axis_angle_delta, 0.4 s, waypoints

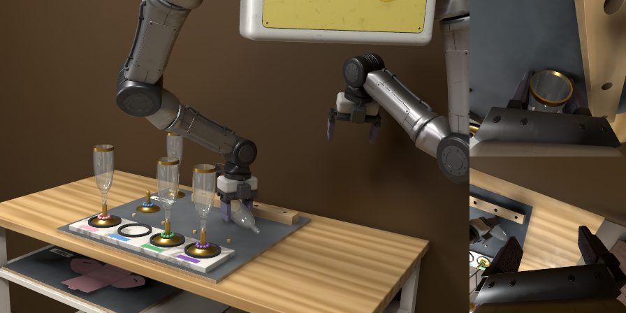R 359 -166 1115, 29 0 -96, -14 -99 -5, 94. L 410 111 886, 0 0 -100, 36 -93 0, 48. Base. Camera -977 247 1379, 97 -9 -23, -8 -100 3

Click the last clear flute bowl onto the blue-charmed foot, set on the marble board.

right position: 0.0 0.0 0.0
left position: 3.2 7.7 6.4; rotation: 0.37 -0.93 0.01 26.1; gripper: 3.9
